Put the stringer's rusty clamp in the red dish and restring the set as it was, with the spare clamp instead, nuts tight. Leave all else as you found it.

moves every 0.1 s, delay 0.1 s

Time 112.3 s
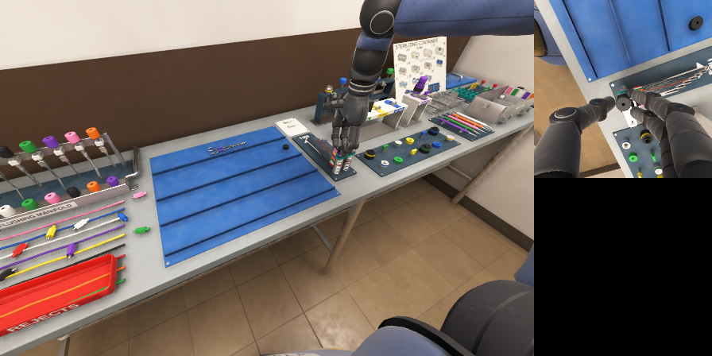C544 R561603391500600500494500600021t500478677i515521678m485521678e651502334 E486544

R499498499501498500500t500500499i500495500m500495500
R499498499501497499500t500500499i500495500m500495500e500498499
R499499499500497500500i500495500m500495500
R499498499500496500500i500498500m500495500
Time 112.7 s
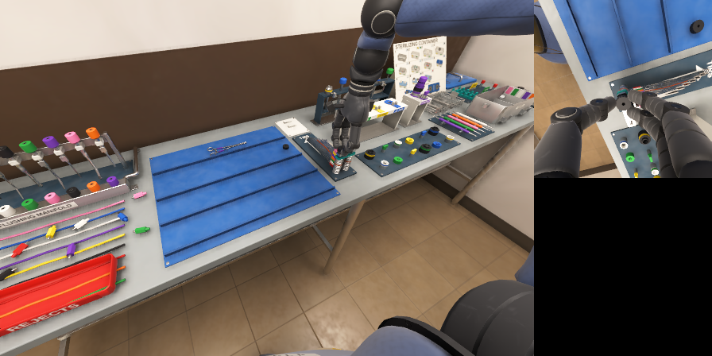C544 R561603391500600500490500600017t500477677i515516678m485516678e651501334 E486544

R500498499500491500500t500503499i500499499m500499499
R499499498500476500500t500507498i500496498m500497498
R499499498500461500500t500511496i500493497m500495497e500498499
R499498499500455500500i500492497m500494498
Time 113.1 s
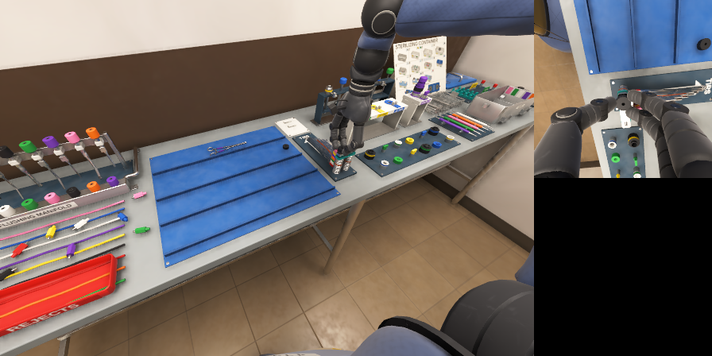C544 R561603391499600500456500590014t500479676i515516678m485515677e651500334 E486544

R499498499501454500500m500494498
R499498499501454500500e499498499
R499498498500454499500
R498498498500454499500e500497499
